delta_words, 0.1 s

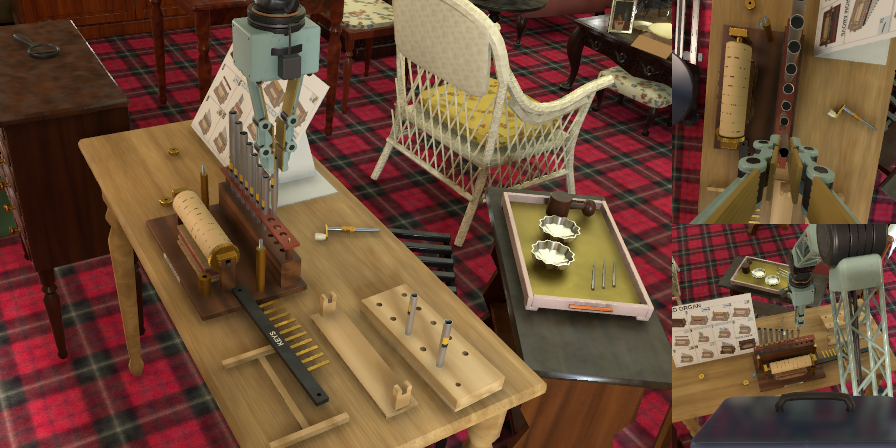R -64 627 1098, 1 100 -1, 88 -1 47, 12. Camera 1648, 4 57 82, 100 -7 0

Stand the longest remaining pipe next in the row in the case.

R left 4 down 2 away 2 ccw 1 tipleft 1 close 3
